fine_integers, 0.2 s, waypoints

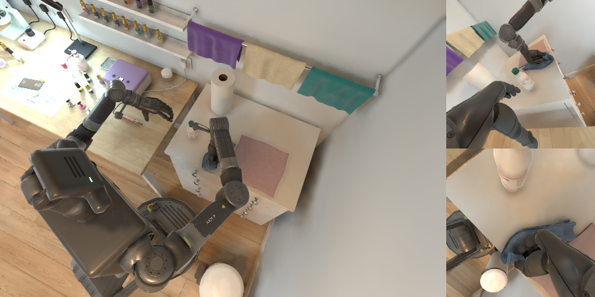R 430 -25 352, -67 -42 -61, 52 32 -79, 1, tips 13 39 125, 23 53 126, 4 55 126, -12 46 120, -28 50 109. L 392 280 431, 11 -14 -98, -63 75 -18, 96, tips 15 12 123, 21 -106 124, 4 -106 125, -13 -107 122, -28 -104 102. Base. Camera 148 -302 1397, 33 25 -91, 69 -73 5
43023,-2510,35160,-12110,-21801,10711,79,1306,3851,12466,2347,5321,12632,405,5539,12557,-1190,4623,12049,-2768,5047,10947,39186,27980,43067,-10531,28865,-2580,9600,1506,1199,12309,2110,-10566,12423,400,-10620,12530,-1255,-10690,12154,-2815,-10436,10222,0,0,0

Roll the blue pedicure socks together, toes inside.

43286,-2384,35245,-12420,-22516,9873,628,1509,3597,12466,2109,5722,12529,392,5788,12503,-1197,5636,12144,-2770,5956,10948,39084,27928,43132,-10702,28782,-2557,9600,1505,1199,12309,2111,-10566,12424,400,-10620,12530,-1256,-10691,12154,-2816,-10436,10223,-29,25,0
